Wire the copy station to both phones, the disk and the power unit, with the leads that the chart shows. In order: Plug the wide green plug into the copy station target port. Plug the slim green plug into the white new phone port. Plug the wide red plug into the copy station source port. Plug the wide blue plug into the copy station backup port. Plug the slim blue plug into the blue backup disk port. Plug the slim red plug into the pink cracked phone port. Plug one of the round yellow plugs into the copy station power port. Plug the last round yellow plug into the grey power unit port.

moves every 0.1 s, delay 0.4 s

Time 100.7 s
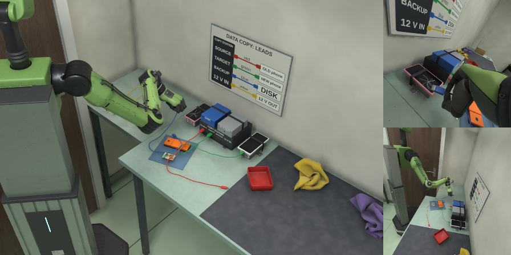C540 R496801630520597512586488451000t517537606i519552608m507544571r490541563e466760559

B500500452
B500500466
R499500501 B500500482
hold
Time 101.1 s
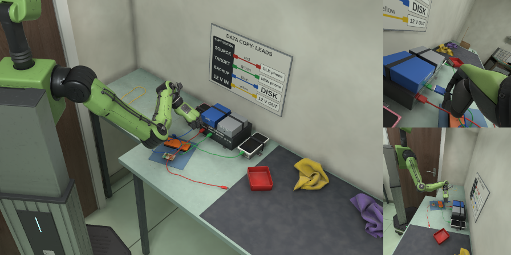C540 R514801601522597508574488434000t517537606i519552608m507544571r490541563e471760539

R499499502500499500500
R500499501
hold
hold
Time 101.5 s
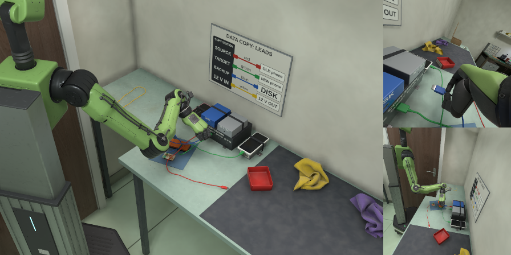C540 R520801588523597506568489427000t517537606i519552608m507544571r490541563e471760532

hold
R506509503499501502500
R512518505499502505500
R515527506499503507500
